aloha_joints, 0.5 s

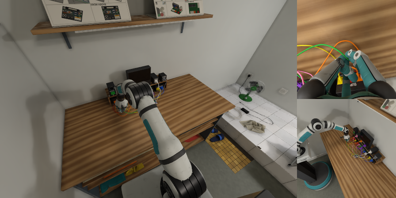R joints -6 57 69 3 48 -23, 749 86 51, 10 5 -99, 89 45 11, 21, tips 0 28 100, 8 -4 146, 8 11 148, -9 11 148, -9 -3 147. Torso joints 683. Base. Camera 20 154 835, 67 -30 -68, -41 -91 0
[-0.108, 0.992, 1.213, 0.056, 0.833, -0.398, 0.13, 0.000, 0.028, 0.100, 0.008, -0.004, 0.146, 0.008, 0.011, 0.148, -0.009, 0.011, 0.148, -0.009, -0.003, 0.147, 0.683, 0.000, 0.000, 0.000]

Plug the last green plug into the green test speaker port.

[-0.093, 0.884, 1.422, 0.064, 0.732, -0.422, 0.04, 0.000, 0.028, 0.099, 0.006, -0.002, 0.145, 0.006, 0.008, 0.147, -0.007, 0.009, 0.147, -0.006, -0.002, 0.146, 0.683, 0.000, 0.000, 0.000]
